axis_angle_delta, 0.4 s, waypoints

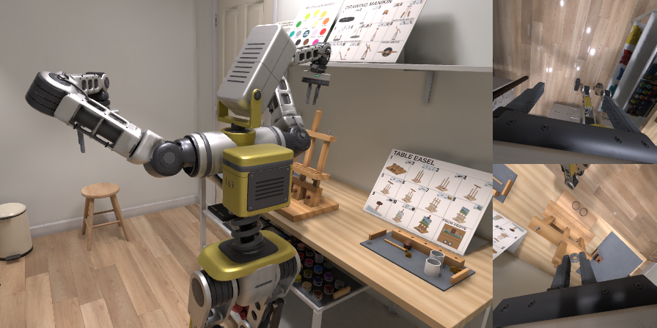R 281 -506 459, 6 11 -99, 63 77 12, 18. L 382 315 329, 0 0 -100, 0 -100 0, 110. Base. Camera -783 502 612, 80 -52 -29, -54 -84 3

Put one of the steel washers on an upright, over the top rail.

right position: 5.7 -1.1 -3.7; rotation: 0.10 -0.08 0.99 35.6; gripper: 0.0
left position: 0.0 0.0 0.0
base: 0.0 0.0 0.0
